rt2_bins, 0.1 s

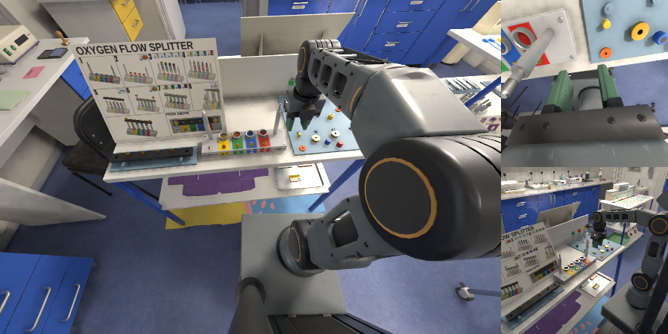R 393 16 117, 0 0 -100, 10 -99 0, 37. Base. Camera 8 166 495, 52 -1 -86, -1 -100 0

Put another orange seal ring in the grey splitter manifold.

0 127 120 116 128 128 128 154 128 128 128
